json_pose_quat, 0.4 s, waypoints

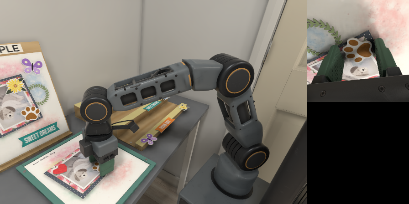R 338 400 24, 0 0 -100, -100 9 0, 52. Base. Camera 6 596 416, 57 -69 -45, -74 -66 8
{"arm": {"position": [0.338, 0.400, 0.024], "rotation": [0.000, -0.674, 0.739, 0.001], "gripper": 0.052}, "base": [0.000, 0.000, 0.000]}

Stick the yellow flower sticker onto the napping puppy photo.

{"arm": {"position": [0.339, 0.400, 0.031], "gripper": 0.048}}
